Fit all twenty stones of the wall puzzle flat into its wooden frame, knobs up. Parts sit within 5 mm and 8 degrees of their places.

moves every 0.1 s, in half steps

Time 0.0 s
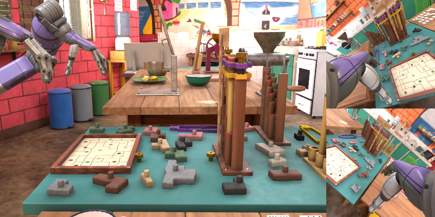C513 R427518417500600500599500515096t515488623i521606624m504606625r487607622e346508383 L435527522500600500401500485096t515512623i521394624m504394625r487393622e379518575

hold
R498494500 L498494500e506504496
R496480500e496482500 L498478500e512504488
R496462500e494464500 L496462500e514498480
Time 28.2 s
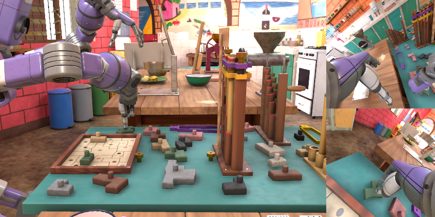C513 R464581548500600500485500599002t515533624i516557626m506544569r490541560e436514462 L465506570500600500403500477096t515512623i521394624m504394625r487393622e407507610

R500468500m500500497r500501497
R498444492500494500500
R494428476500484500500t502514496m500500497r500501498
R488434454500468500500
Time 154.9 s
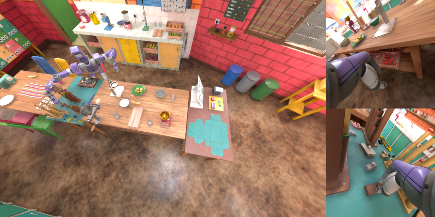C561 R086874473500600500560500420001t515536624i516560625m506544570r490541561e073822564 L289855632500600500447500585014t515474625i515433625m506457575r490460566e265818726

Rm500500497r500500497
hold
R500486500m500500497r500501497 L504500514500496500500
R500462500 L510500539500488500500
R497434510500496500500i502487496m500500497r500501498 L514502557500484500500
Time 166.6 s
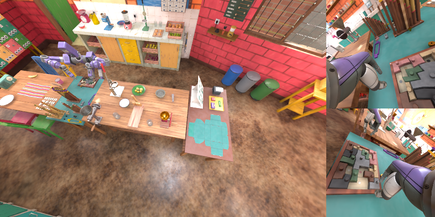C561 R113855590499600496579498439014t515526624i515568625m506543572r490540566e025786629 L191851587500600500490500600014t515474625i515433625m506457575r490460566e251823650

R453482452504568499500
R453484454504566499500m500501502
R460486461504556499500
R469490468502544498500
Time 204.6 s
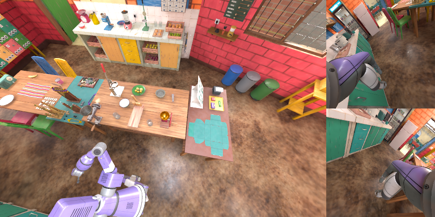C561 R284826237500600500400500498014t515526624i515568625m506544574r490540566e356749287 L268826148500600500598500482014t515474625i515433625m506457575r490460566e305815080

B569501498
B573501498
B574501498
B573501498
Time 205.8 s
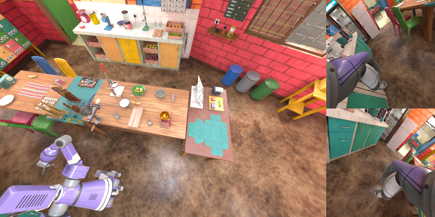C561 R192826255500600500400500499014t515526624i515568625m506544574r490540566e269749303 L175826166500600500598500480014t515474625i515433625m506457575r490460566e215815098

B555501499
B549501499
B542501499
B536500499
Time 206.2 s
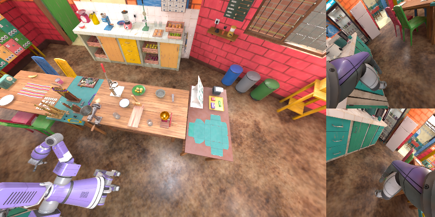C561 R171826260500600500400500500014t515526624i515568625m506544574r490540566e249749307 L154826171500600500598500480014t515474625i515433625m506457575r490460566e194815102

B530500499
B524500499
B517501499
B511501500
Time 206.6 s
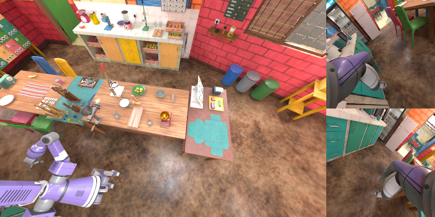C561 R162826262500600500400500500014t515526624i515568625m506544574r490540566e239749309 L144826173500600500598500479014t515474625i515433625m506457575r490460566e183815104

B505501499
B504501495
B508504488
B514507480
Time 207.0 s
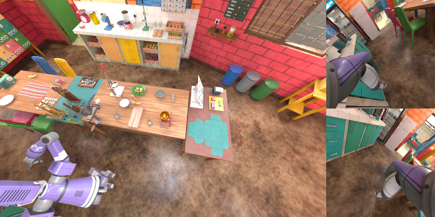C561 R160825264499600500400499502014t515526624i515568625m506544574r490540566e238749309 L141826175500600500597500478014t515474625i515433625m506457575r490460566e179815105

B520510473
B525512466
B531515458
B536517451
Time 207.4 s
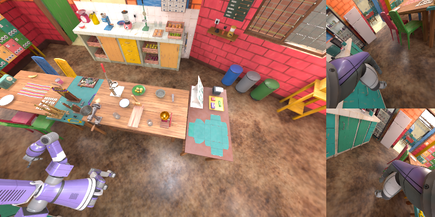C561 R156826271499600500401499512014t515526624i515568625m506544574r490540566e237749309 L128826185500600500595500468014t515474625i515433625m506457575r490460566e159815112

B540519446
B544520439
B548522434
B551523430
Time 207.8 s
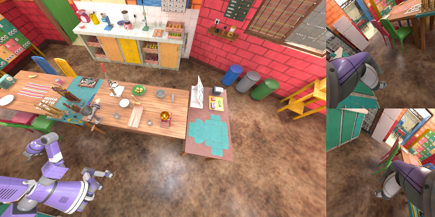C561 R150826283500600500403500526014t515526624i515568625m506544574r490540566e237749309 L110826202500600500589500455014t515474625i515433625m506457575r490460566e126815128

B555524425
B557525423
B559526420
B561527416
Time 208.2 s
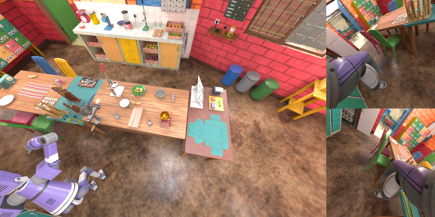C561 R146826305499600500413500550014t515526624i515568625m506544574r490540566e236749308 L087826237500600500575500434014t515474625i515433625m506457575r490460566e087815158

B562527415
B563527414
B563527415
B563527415
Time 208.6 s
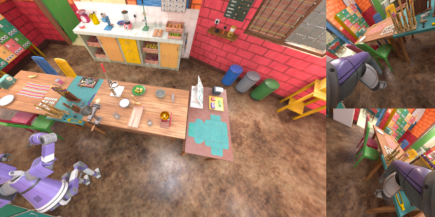C561 R148826328500600500428500570014t515526624i515568625m506544574r490540566e236749308 L073826277500600500556500417014t515474625i515433625m506457575r490460566e053815200

B562527416
B560526418
B557525422
B555524424
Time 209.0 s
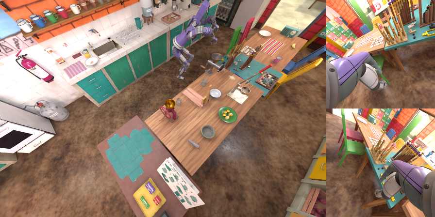C562 R692787692500600500599500489014t515526624i515568625m506544574r490540566e610711653 L719787778500600500405500531014t515474625i515433625m506457575r490460566e688776851

B552523429
B549522434
B545521438
B540519444
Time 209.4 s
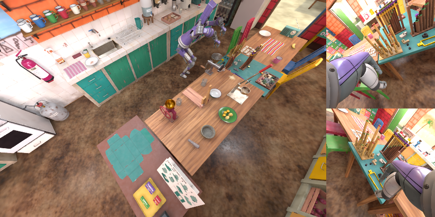C562 R699787675500600500595500469014t515526624i515568625m506544574r490540566e610711654 L743788754500600500413500550014t515474625i515433625m506457575r490460566e726776832

B537517448
B532515456
B526513464
B521511471
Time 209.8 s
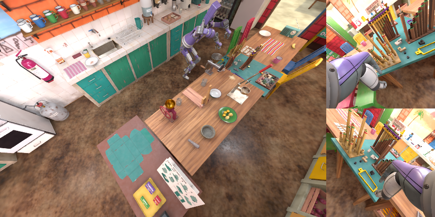C562 R701787664500600500591500458014t515526624i515568625m506544574r490540566e611710654 L754788737500600500420500560014t515474625i515433625m506457575r490460566e749776815

B516508476
B511506484
B505503493
hold
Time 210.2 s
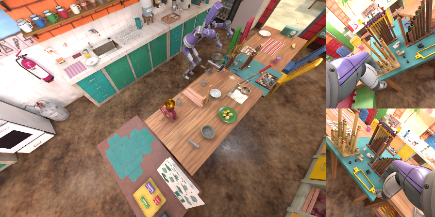C562 R701787658500600500588500452014t515526624i515568625m506544574r490540566e611710654 L759788728500600500424500565014t515474625i515433625m506457575r490460566e757776808

hold
hold
hold
L506490522500502500500
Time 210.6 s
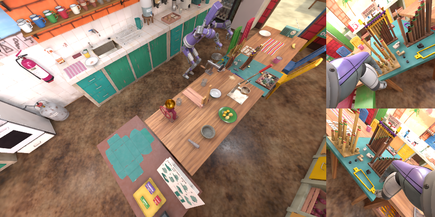C562 R701787659500600500588500452014t515526624i515568625m506544574r490540566e611710654 L759787728500600500424500565014t515474625i515433625m506457575r490460566e757776808

L511476546500504500500
L517460577500506500500
L522450599500508500500
L525442613500508500500
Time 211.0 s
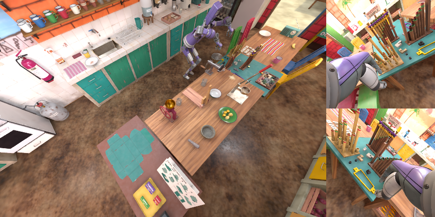C562 R701787659500600500588500452014t515526624i515568625m506544574r490540566e611710654 L762780743500600500427501568014t515474625i515433625m506457575r490460566e751769825

L525440615501508501500
L525438615501508501500e376376633
L525440610500508500500e374394601
L525442607499506499500
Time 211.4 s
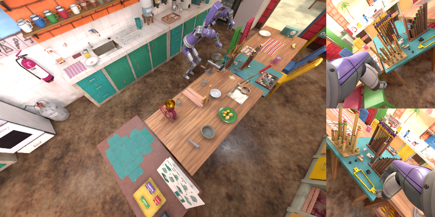C562 R701787659500600500588500452014t515526624i515568625m506544574r490540566e611710654 L767767767500600500431500572014t515474625i515433625m506457575r490460566e728747850

L523450597500506500500
L519462576501506501500
L513474553
L506488528500502500500
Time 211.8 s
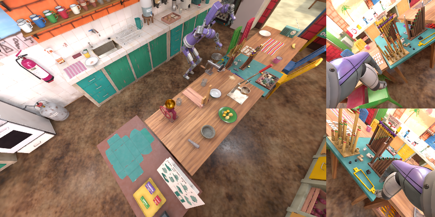C562 R701787659500600500588500452014t515526624i515568625m506544574r490540566e611710654 L771759784500600500434500575014t515474625i515433625m506457575r490460566e716743856

hold
hold
hold
B501501499
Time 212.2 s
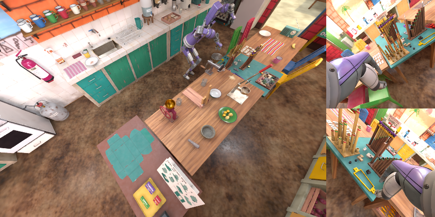C562 R701787659500600500588500452014t515526624i515568625m506544574r490540566e611710654 L771758785500600499434501575014t515474625i515433625m506457575r490460566e715743857

L500500500 B504503495
B509508488
B515513480
B520518474
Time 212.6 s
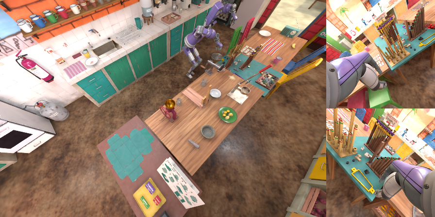C562 R702787656500600500586500449014t515526624i515568625m506544574r490540566e612710655 L777758779500600499437501578014t515474625i515433625m506457575r490460566e723743854

B525521468
B530525462
B534527457
B538530452
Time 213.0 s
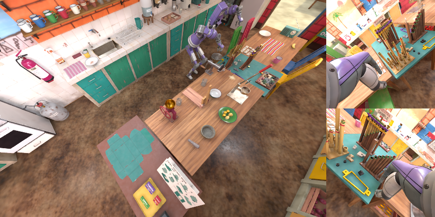C562 R706787649500600500579500439014t515526624i515568625m506544574r490540566e616710658 L795758762500600499447501585014t515474625i515433625m506457575r490460566e748743844

B540532449
B543535446
B544535445
B545536443
